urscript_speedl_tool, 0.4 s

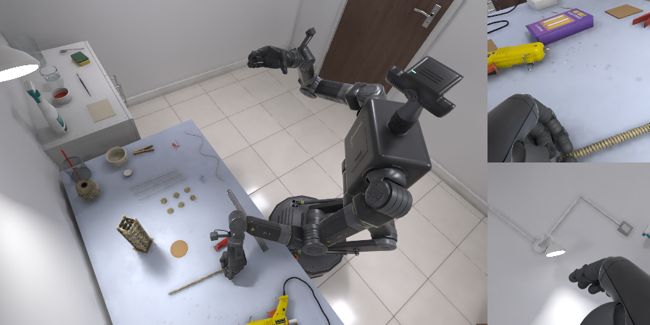R 126 497 732, -31 -16 -94, -93 -16 34, 96, tips 15 -12 123, 21 106 124, 4 106 125, -13 107 122, -28 104 102. L 14 1066 203, -39 90 -19, -43 0 90, 0, tips 18 -35 106, 19 -53 108, 6 -44 71, -10 -40 63, -21 -39 57. Camera 1064, 7 83 56, 100 -9 0

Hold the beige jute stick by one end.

speedl(in_tool([0.000, 0.000, 0.000, 0.00, 0.00, 0.00]), a=5) # right
rq_move(0) # right
set_thumb([0.000, 0.000, 0.000]) # right
set_index([0.000, 0.000, 0.000]) # right
set_middle([0.000, 0.000, 0.000]) # right
set_ring([0.000, 0.000, 0.000]) # right
set_little([0.000, 0.000, 0.000]) # right
speedl(in_tool([0.000, 0.000, 0.000, 0.00, 0.00, 0.00]), a=5) # left
rq_move(255) # left
set_thumb([-0.002, 0.008, 0.005]) # left
set_index([-0.001, -0.008, 0.007]) # left
set_middle([0.000, 0.000, -0.011]) # left
set_ring([0.000, 0.000, -0.010]) # left
set_little([-0.001, 0.000, -0.004]) # left
